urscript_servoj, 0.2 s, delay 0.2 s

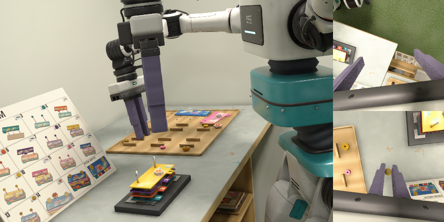R joints 93 35 -100 92 -77 80 -82, 460 -135 106, -14 13 -98, 69 73 -1, 17. L joints -24 124 29 97 121 -87 22, 426 397 290, 0 0 -100, 0 100 0, 128. Torso joints 349. Base. Camera 447 1102 462, -5 -97 -23, -99 8 -11
servoj([1.6263, 0.6115, -1.7524, 1.6016, -1.3389, 1.3959, -1.4329]) # right
rq_move(221) # right
servoj([-0.4230, 2.1710, 0.5103, 1.6854, 2.1086, -1.5217, 0.3785]) # left
rq_move(0) # left
set_torso([0.349])
set_base([0.000, 0.000, 0.0000])

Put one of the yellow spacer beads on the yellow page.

servoj([1.6352, 0.3743, -1.7063, 1.5505, -1.3243, 1.3958, -1.2432]) # right
rq_move(231) # right
servoj([-0.4224, 2.1701, 0.5103, 1.6852, 2.1088, -1.5217, 0.3780]) # left
set_base([0.000, 0.000, 0.0004])
